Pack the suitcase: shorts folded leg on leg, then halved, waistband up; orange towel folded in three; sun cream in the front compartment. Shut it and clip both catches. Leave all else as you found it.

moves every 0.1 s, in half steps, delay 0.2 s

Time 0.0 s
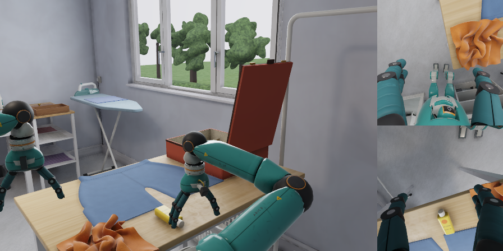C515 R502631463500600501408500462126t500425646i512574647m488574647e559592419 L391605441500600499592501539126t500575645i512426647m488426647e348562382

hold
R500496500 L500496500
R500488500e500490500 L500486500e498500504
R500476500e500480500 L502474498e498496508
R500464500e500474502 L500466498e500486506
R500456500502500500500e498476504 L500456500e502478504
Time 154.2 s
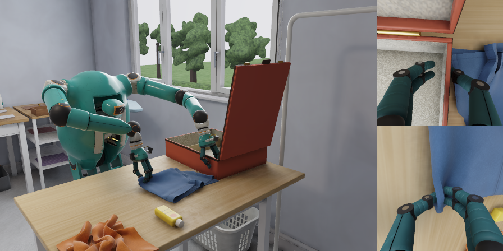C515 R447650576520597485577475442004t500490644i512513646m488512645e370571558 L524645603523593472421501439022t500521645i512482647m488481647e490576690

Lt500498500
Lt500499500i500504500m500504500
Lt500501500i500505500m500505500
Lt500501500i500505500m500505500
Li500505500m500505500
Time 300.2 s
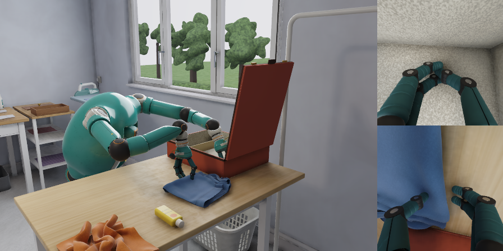C515 R495654591513599489426517565045t500468645i512531646m488530646e427609555 L549656623536583458424500435000t500498641i512497644m488510636e496608715

hold
R504506498
R504508498
hold
R504508500
R504508500
R504508498
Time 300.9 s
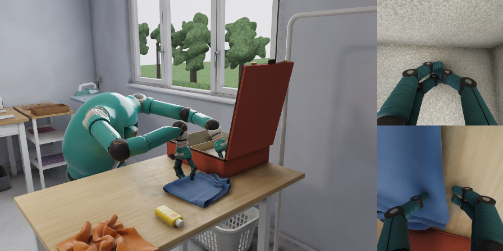C515 R495654591513599489426517565045t500468645i512531646m488530646e427609555 L549656623536583458424500435000t500498641i512497644m488510636e496608715

R504508498
R504508498
hold
R504508498
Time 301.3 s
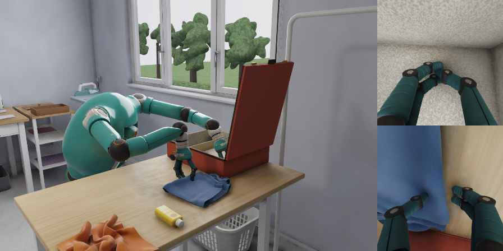C515 R495655591513599489426517565044t500468646i512530646m488530646e427610555 L549656623536583457424500435000t500498641i512497644m488510636e496608715

Rt500500501
Ri500500501
hold
Rm500501501
Rt500506499i500495500m500496500
Rm500495500
R504508498t500506500i500495500m500495500
Rt500505500i500495500m500495500
Rt500505500i500495500m500495500
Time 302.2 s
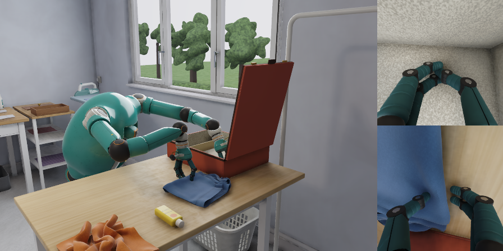C515 R495655591513599489426517565036t500473645i512526646m488526646e427610555 L549656623536583457424500435000t500498641i512497644m488510636e496608715

Rt500506500i500495500m500495500
Ri500496500m500495500
Rt500506499i500496500m500495500
R502506500t500502499i500496500m500495500
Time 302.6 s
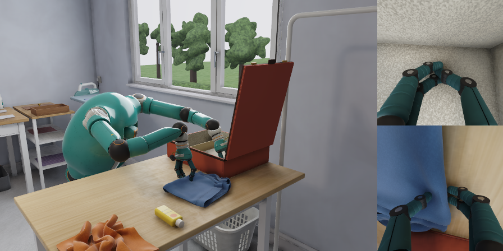C515 R495655590513598489426518565026t500477646i512520646m488520646e427610555 L549656623536583458424500435000t500498641i512497644m488510636e496608715

Ri500495500m500495500
R502508500i500495500m500495500
Rt500501500i500495500m500495500
Ri500495500m500495500
